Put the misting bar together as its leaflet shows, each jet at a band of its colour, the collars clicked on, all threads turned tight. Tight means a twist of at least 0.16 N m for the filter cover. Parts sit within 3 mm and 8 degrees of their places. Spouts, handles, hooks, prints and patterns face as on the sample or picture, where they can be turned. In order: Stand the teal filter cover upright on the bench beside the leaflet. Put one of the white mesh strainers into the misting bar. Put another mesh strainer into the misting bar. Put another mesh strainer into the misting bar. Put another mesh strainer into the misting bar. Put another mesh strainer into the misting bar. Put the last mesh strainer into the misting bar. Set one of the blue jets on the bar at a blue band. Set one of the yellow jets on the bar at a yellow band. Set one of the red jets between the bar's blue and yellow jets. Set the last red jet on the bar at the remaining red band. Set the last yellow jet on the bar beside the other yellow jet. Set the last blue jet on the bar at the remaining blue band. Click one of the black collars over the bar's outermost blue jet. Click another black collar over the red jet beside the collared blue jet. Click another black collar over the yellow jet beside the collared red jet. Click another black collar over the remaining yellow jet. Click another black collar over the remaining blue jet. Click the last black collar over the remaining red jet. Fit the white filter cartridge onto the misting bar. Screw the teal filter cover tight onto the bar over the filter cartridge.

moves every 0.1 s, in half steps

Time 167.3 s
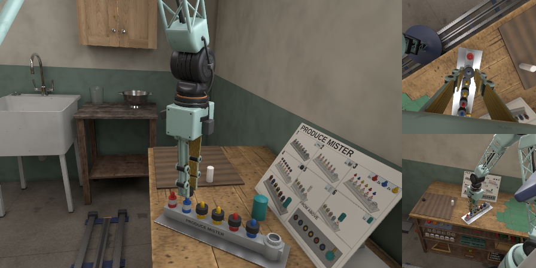C519 R495599413501600501545499590034e464411362

hold
hold
hold
R501508498
R501518498
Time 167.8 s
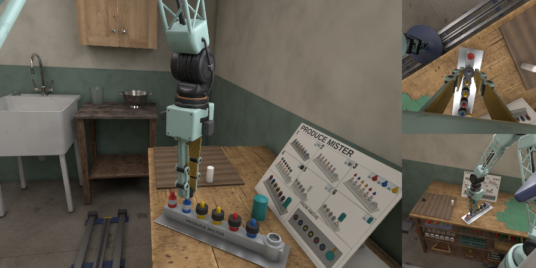C519 R495600413501600500545500590034e464412363

R500530500
R500536500
R500538500
R500534500
R500526500
